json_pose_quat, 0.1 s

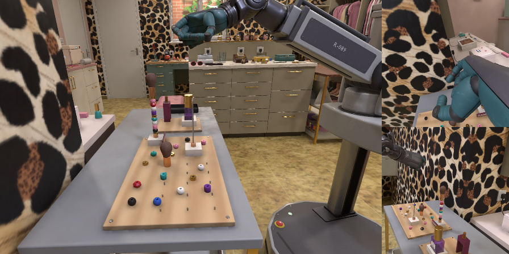R 688 33 325, 49 66 -57, 83 -56 7, 13, tips 17 25 104, 18 69 106, 6 36 87, -9 31 78, -19 32 71. Base. Camera 808 599 316, -20 -91 -35, -98 22 -2
{"arm": {"position": [0.688, 0.033, 0.325], "rotation": [0.191, -0.775, -0.428, -0.425], "gripper": 0.013, "thumb": [0.017, 0.025, 0.104], "index": [0.018, 0.069, 0.106], "middle": [0.006, 0.036, 0.087], "ring": [-0.009, 0.031, 0.078], "little": [-0.019, 0.032, 0.071]}, "base": [0.000, 0.000, 0.000]}

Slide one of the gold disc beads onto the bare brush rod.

{"arm": {"position": [0.672, 0.032, 0.318], "rotation": [0.174, -0.823, -0.399, -0.365], "gripper": 0.011, "thumb": [0.017, 0.026, 0.104], "index": [0.018, 0.068, 0.106], "little": [-0.018, 0.033, 0.071]}}
